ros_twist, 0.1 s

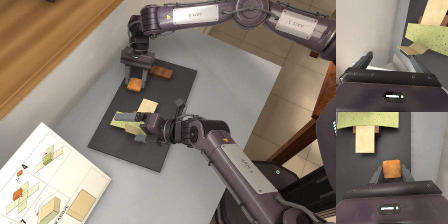R 692 -302 40, 11 49 -87, 98 -21 0, 50. L 678 -69 134, 88 -22 -42, -41 10 -91, 110. Base. Camera 574 264 835, -1 -49 -87, -100 -4 3

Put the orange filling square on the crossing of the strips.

right_twist: {linear: {x: -0.004, y: 0.001, z: 0.122}, angular: {x: 0.00, y: 0.00, z: 0.00}}
right_gripper: {position: 0.048}
left_twist: {linear: {x: 0.000, y: 0.000, z: 0.000}, angular: {x: 0.00, y: 0.00, z: 0.00}}
left_gripper: {position: 0.110}
cmd_vel: {linear: {x: 0.000, y: 0.000}, angular: {z: 0.00}}
